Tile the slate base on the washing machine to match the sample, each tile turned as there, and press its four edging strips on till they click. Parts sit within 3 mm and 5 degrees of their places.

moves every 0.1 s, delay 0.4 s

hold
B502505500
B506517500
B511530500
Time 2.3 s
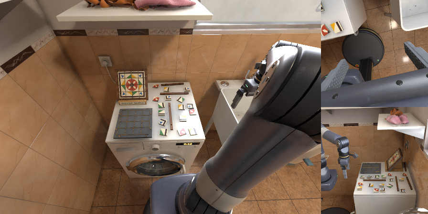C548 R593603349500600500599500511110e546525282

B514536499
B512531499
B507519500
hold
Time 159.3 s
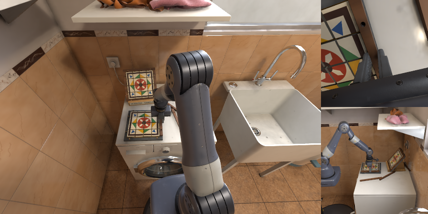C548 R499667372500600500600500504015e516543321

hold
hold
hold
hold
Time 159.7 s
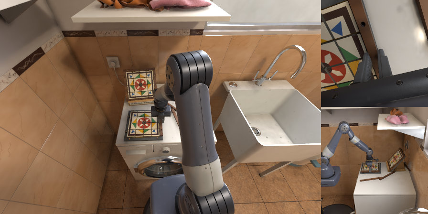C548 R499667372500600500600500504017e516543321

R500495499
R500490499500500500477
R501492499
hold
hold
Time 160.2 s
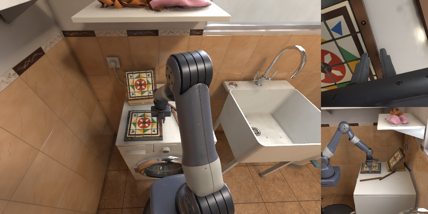C548 R499667372500600500600500504023e516543321

hold
hold
hold
R500502500
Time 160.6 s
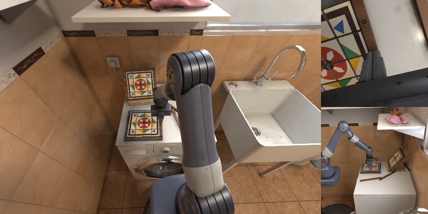C548 R499665372500600500600500504000e517542320

R500505500
R501507499
R501507499
R501507499
R501510500
R501513500
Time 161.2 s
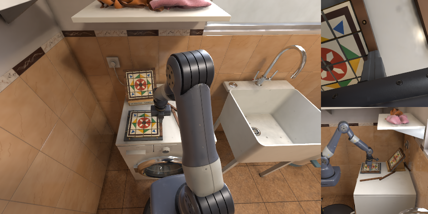C548 R499666372500600500600500504000e517543320

R501515500
hold
hold
R501511500
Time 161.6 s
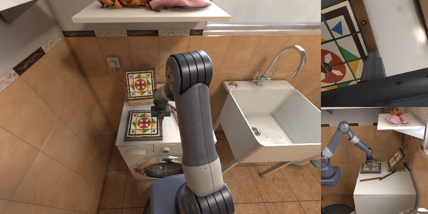C548 R499667373500600500600500504000e516544322

R501506500
R501501500
R501496500
R502489504501499500500
R503484510501495500534
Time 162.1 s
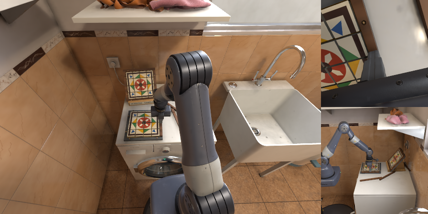C548 R499667373500600500600500504000e516544322

R507489529500486500500
R511495549500477500500
R514498560500472500500
R514498562500471500500
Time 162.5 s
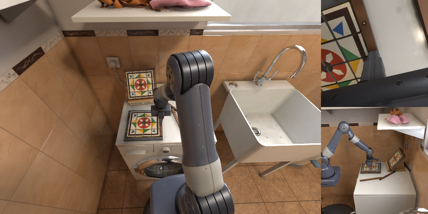C548 R499665373500600500600500505000e517542320

R514498561500471500500
R513498557500473500500
R510498544501479500500
R507499528501486500500
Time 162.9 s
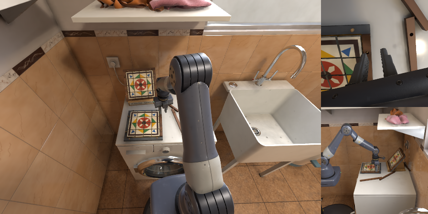C548 R503662392500600500594500535030e519549328

R503498512501493500500
R501499503
hold
hold
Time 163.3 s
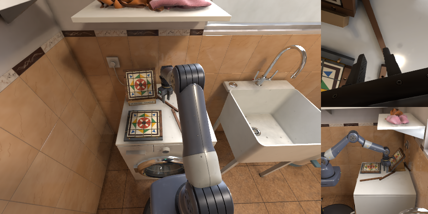C548 R508662415500600499574500567034e522564341

R501508500500500500490
R501516499
R500519499
R500515499501501500500
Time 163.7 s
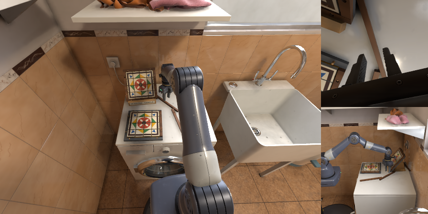C548 R509661418500600500570500572034e522566343

R500512499
R501509499
R501505499
R501501500500500500484
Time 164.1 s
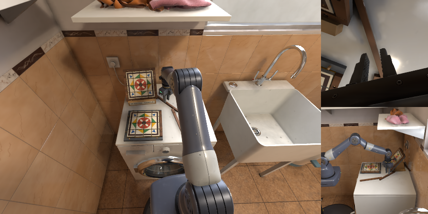C548 R509667418500600500570500572024e522569344

hold
hold
hold
hold
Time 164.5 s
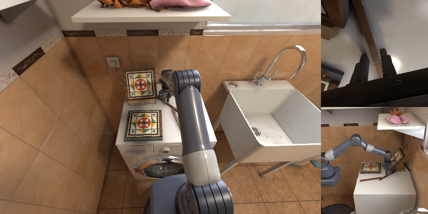C548 R509671418500600500570500571024e521571345

hold
hold
hold
R500499499500500500496
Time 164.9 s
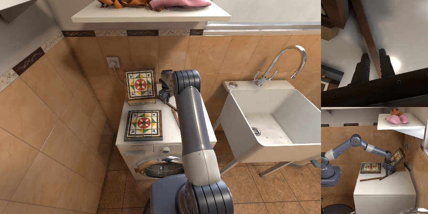C548 R509671419500600500570500571016e521571345

hold
R501499499
R504495502
R508490505499500501500
R517488507497503504500
R527490507494507507500
R534495498491511511500
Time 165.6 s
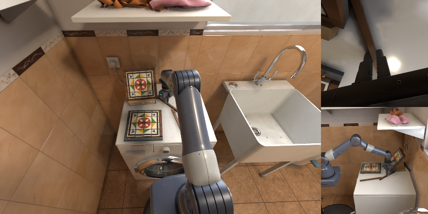C548 R509671419501600500570500571011e521571345

R537499488489515514500
R538501480489517516500
R537502477490518517500
R537501475491519518500
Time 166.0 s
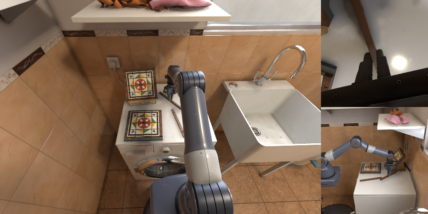C548 R518667421493600494575510566011e527573347

R535501476492518518500
R534501478493518518500
R532502480495517517500
R524501485497512513500
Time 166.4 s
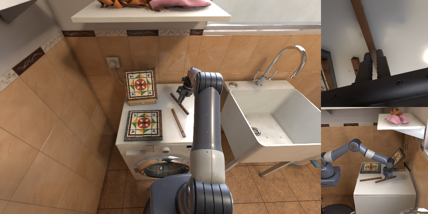C548 R534668413466593484583538541011e543575348

R515500490498507508500
R507499495499504504500
hold
hold
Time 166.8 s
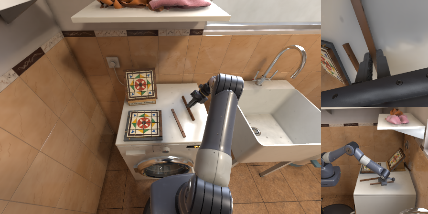C548 R548669404440579488577562516011e560576345

hold
hold
hold
hold
R499499498
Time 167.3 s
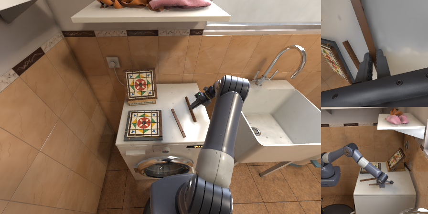C548 R551669403435575490574566511011e564577343

hold
R500499499
hold
R500500499
R500503499
R500506499
R500505499
R500503499500499500510
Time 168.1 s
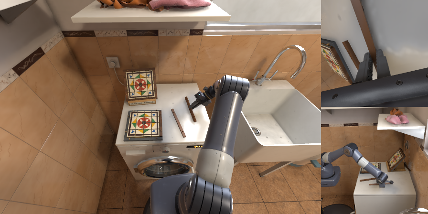C548 R551669403435575490574566511011e564576343

R500501499500499499506
hold
hold
hold
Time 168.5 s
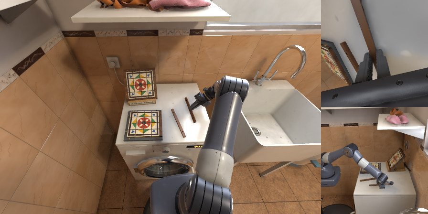C548 R551671403435575490574566511011e565578344

hold
hold
hold
R501500500
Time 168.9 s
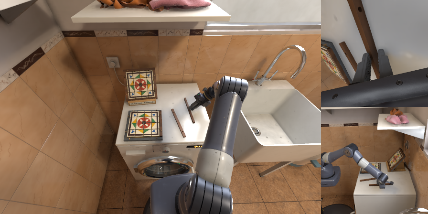C548 R551671403436576490575565512016e564578344

R504499500
R507499500
R510499501
R510497501
R511491501501501496500
R510485500502500492523
R504485499502500487500
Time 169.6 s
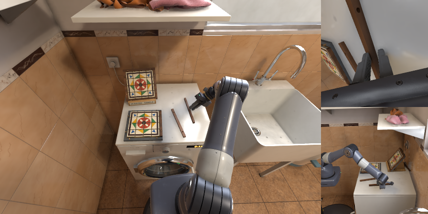C548 R553671403436576489575565512017e565579344

R498490499502500483500
R495492499503500480500
R494492498503500479500
R493492498503500479500
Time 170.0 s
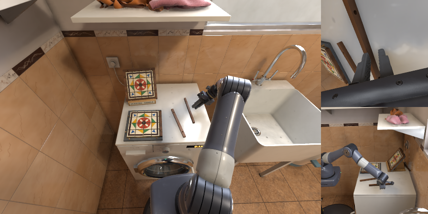C548 R557668404440579491578561513022e566576342

R493493498503500480500
R494493498503500481500
R495493498503500482500
R496494499502500486500
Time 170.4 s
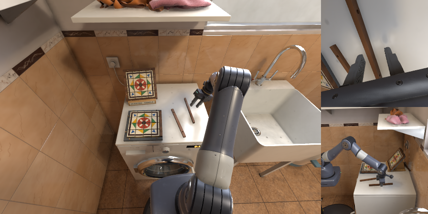C548 R556664404464593495592536514040e556563339

R498495499501500492500
R500497499501500496500
hold
hold
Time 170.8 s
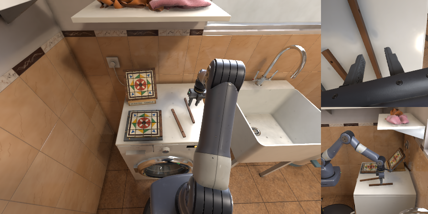C548 R553661403492600499599508515040e546555335

R500500499
hold
hold
R500500499499500503460
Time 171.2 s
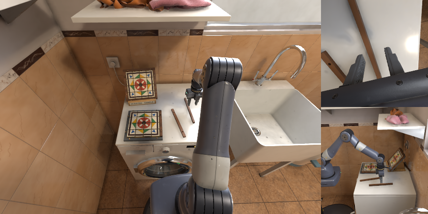C548 R553660404501600501599499515040e543553334

R499500499499500507500
R498501499498500512500
R496501498497500516500
R496501498497500519500
R496501498498500521500
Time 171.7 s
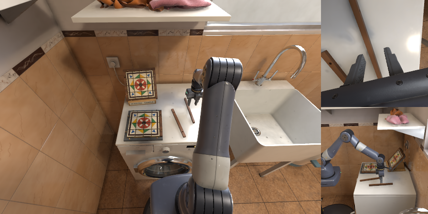C548 R552661403497600500599503515034e544554334

R496500499498500521500
R496500499497500521500
R496500498497500521500
R497500498497500521500
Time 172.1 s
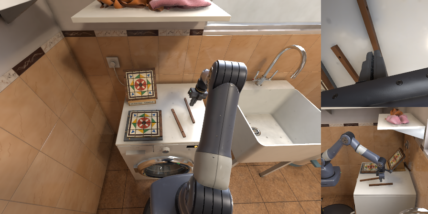C548 R551661403473596496595527514000e550558336

R497499499497500520500
R497501499497500518500
R498507498498500513500
R498511498499500506500
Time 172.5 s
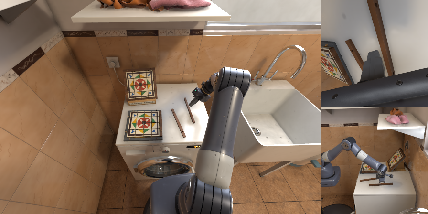C548 R549661403444583491582556513000e558566339

R499508499500500502500
hold
hold
hold
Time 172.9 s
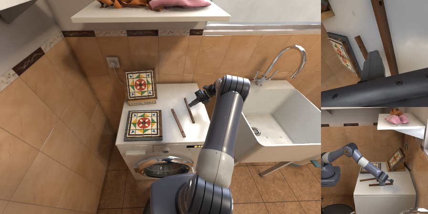C548 R548664402427568488567574510000e565576343

R500503499500501500500
R500507499
R500509498
R500507499
R500505499
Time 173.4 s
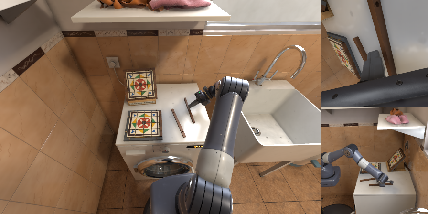C548 R548665403427567488566574510000e565578344

hold
R502503500
R503503500
R505503500
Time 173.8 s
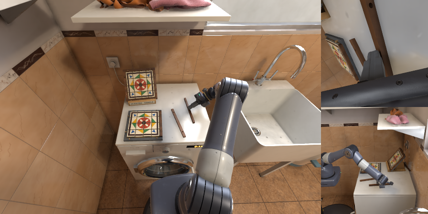C548 R548668402426567489566574510000e566580344

R506503500
R505503500
R504503500
R503502500
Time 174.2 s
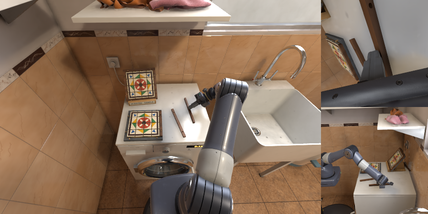C548 R548668403426566489566575510000e566581345

R503500500
R504495500500500497500
R506489499501500494500
R504488499502500489500
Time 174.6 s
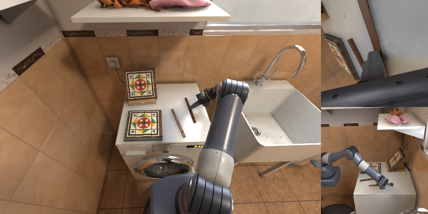C548 R551669403426567489566574510000e567582345

R501491499502500485540
R499494499503500481500
R499495499503500480500
R498495499503500480500
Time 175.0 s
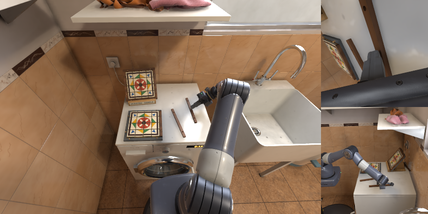C548 R553667403429570489569571510000e567580344

R498495499503500479500
R499494499503499479500
R499493499503499480500
R499494499503500481500
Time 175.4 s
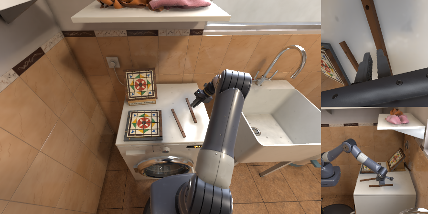C548 R553664403450586493585551512017e560568340

R499494499502500482500
R500495499501500486500
R500496499501500491500
R500498499501500496500
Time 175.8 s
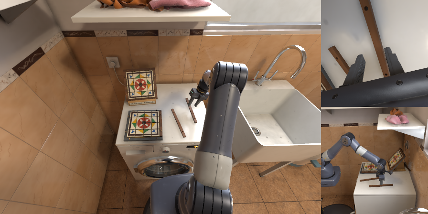C548 R553662403478598497596522515040e550558336

hold
hold
R501501499500500500486
R501505499
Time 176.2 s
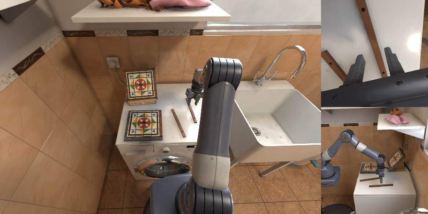C548 R552660403499600499599501514040e544554334

R500514499
R500521499
R500522499
R500518499
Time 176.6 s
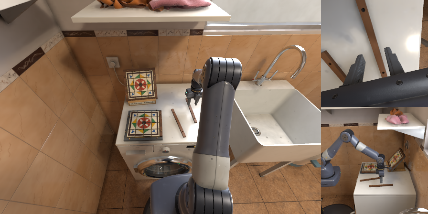C548 R552661403500600500599500515037e544554334

R500512498
R500508499
R500504499
R500502499500500500484
